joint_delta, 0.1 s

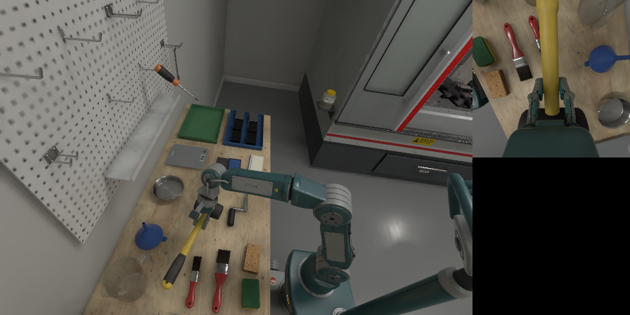R joints 12 17 86 -154 -74 -95, 540 -24 1123, 16 40 -90, 97 -25 6, 22. Base. Camera 451 337 1857, -1 -70 -72, -99 -10 10

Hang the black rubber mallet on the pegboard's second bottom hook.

R532471486521500555478 B500500500
